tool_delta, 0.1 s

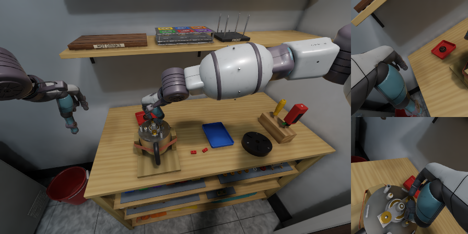R -100 426 452, -2 100 3, -68 -3 74, 4, tips 22 40 133, 27 74 136, 9 55 79. L -357 338 377, 0 100 0, 18 0 -98, 72, tips 22 5 153, 21 -120 154, 8 -54 93. Base. Head -10 42. Camera 617, 0 67 74, 100 0 0

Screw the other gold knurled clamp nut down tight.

R499499501500500489501t500499500i500501500m500500500 L500499500500500500499t500500500m500500500 B500500500 E499500
